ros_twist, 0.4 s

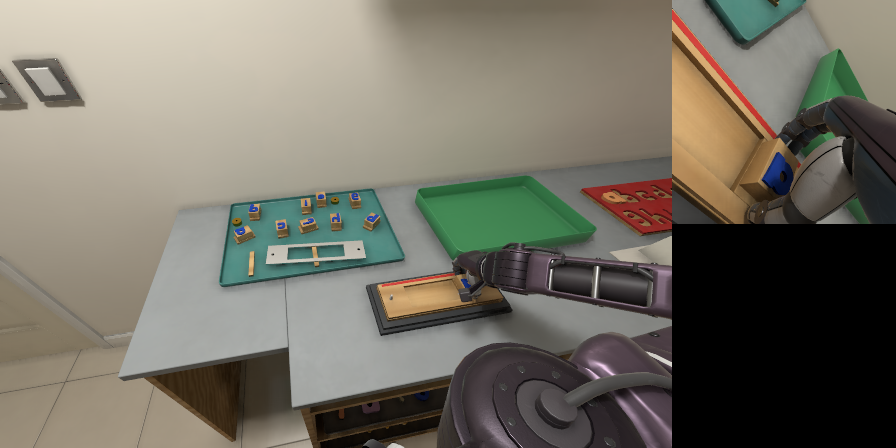R 229 -514 52, -11 -21 -97, 89 -46 0, 50, tips 13 7 105, 20 70 105, 5 70 105, -8 35 47, -19 35 43. Base. Head -37 43. Camera 115 -54 580, 58 -44 -68, -60 -80 0

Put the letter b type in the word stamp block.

twist: {linear: {x: 0.001, y: 0.001, z: 0.014}, angular: {x: 0.00, y: 0.00, z: 0.00}}
gripper: {position: 0.054}
thumb: {thumb_x: 0.000, thumb_y: 0.003, thumb_z: 0.000}
index: {index_x: 0.000, index_y: 0.000, index_z: 0.000}
middle: {middle_x: 0.000, middle_y: 0.000, middle_z: 0.000}
ring: {ring_x: 0.000, ring_y: -0.006, ring_z: 0.009}
little: {little_x: 0.000, little_y: -0.002, little_z: 0.010}
cmd_vel: {linear: {x: 0.000, y: 0.000}, angular: {z: 0.000}}
head: {pan: 0.00, tilt: 0.00}
